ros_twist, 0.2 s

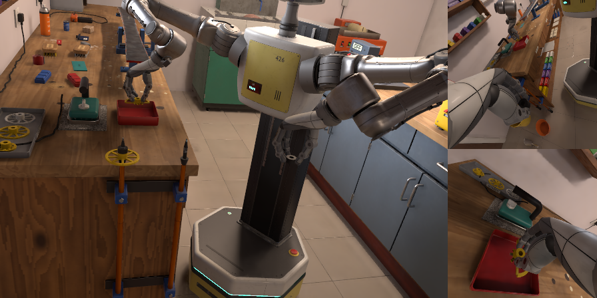R 448 -322 939, -1 0 -100, 64 -77 0, 18, tips 16 33 134, 25 67 135, 6 67 135, -11 62 131. L 499 346 1012, 0 0 -100, -10 99 0, 18, tips 16 -34 133, 25 -67 135, 7 -69 136, -11 -63 131. Base. Camera 1332 740 1450, -72 -53 -44, -64 76 14

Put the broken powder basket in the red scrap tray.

right_twist: {linear: {x: -0.003, y: -0.005, z: -0.043}, angular: {x: 0.00, y: 0.00, z: 0.00}}
right_gripper: {position: 0.003}
right_thumb: {thumb_x: 0.000, thumb_y: -0.008, thumb_z: 0.001}
right_index: {index_x: 0.000, index_y: 0.000, index_z: 0.000}
right_middle: {middle_x: 0.000, middle_y: 0.000, middle_z: 0.000}
right_ring: {ring_x: 0.000, ring_y: 0.000, ring_z: 0.000}
left_twist: {linear: {x: 0.000, y: 0.000, z: 0.000}, angular: {x: 0.00, y: 0.00, z: 0.00}}
left_gripper: {position: 0.003}
left_thumb: {thumb_x: 0.000, thumb_y: 0.000, thumb_z: 0.000}
left_index: {index_x: 0.000, index_y: 0.000, index_z: 0.000}
left_middle: {middle_x: 0.000, middle_y: 0.000, middle_z: 0.000}
left_ring: {ring_x: 0.000, ring_y: 0.000, ring_z: 0.000}
cmd_vel: {linear: {x: 0.000, y: 0.000}, angular: {z: 0.00}}
